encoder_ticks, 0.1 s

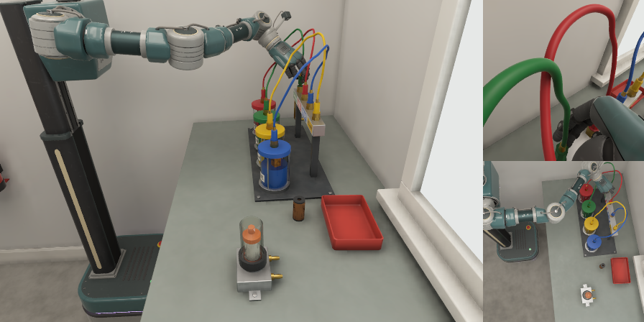R joints 81 2 -79 56 33 -86 122, 753 40 1042, 39 23 -89, 50 -87 0, 21, tips 15 29 125, 24 65 126, 7 65 126, -10 40 65, -22 39 59. Torso joints 743. Base. Camera 539 -1080 1356, 0 87 -49, 100 -2 -5
2973,2074,1147,2680,2422,1064,3431,21,15,29,125,24,65,126,7,65,126,-10,40,65,-22,39,59,743,0,0,2048

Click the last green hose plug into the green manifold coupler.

3011,2032,1111,2591,2498,1055,3371,21,15,28,125,24,64,126,7,65,126,-10,40,65,-21,39,59,743,0,0,2048
